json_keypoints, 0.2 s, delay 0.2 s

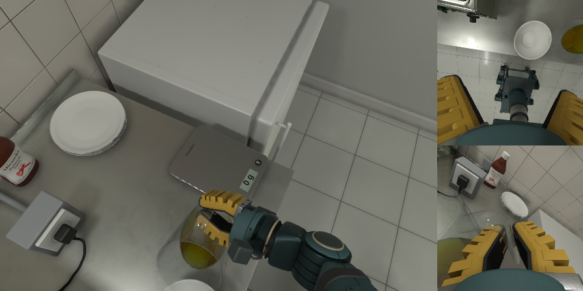R 661 -105 1026, 96 -5 -27, 15 -71 68, 7. L 590 160 1172, 0 0 -100, 0 -100 0, 87. Camera 591 8 1531, 19 -41 -89, -90 -44 1
{"right": {"points": [545.3, -99.5, 1058.3, 658.7, -95.8, 1017.2, 662.8, -114.9, 1035.5]}, "left": {"points": [590.1, 159.9, 1291.6, 590.0, 106.5, 1171.6, 590.0, 213.4, 1171.6]}}

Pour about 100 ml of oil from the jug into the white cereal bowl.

{"right": {"points": [525.0, -69.9, 1057.3, 640.0, -74.2, 1021.9, 642.8, -86.9, 1038.7]}, "left": {"points": [589.7, 160.0, 1292.0, 589.7, 106.5, 1172.0, 589.7, 213.6, 1172.0]}}
